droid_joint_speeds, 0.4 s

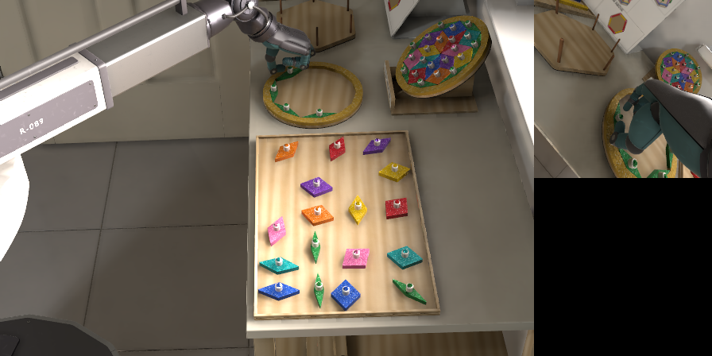R joints -55 89 209 -18 -57 32, 535 633 22, 0 0 -100, 87 48 0, 7, tips 18 29 105, 18 66 105, 7 34 80, -8 30 73, -18 31 65. Torso joints 511. Camera 874 -870 1154, -19 70 -68, 97 22 -4

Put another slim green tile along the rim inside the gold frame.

[0.09, 0.05, -0.047, 0.07, -0.02, -0.12, 0.93, 0.000, 0.003, -0.003, 0.000, 0.000, 0.000, 0.000, 0.003, 0.009, -0.002, 0.002, 0.011, -0.001, 0.002, 0.006, 0.000]
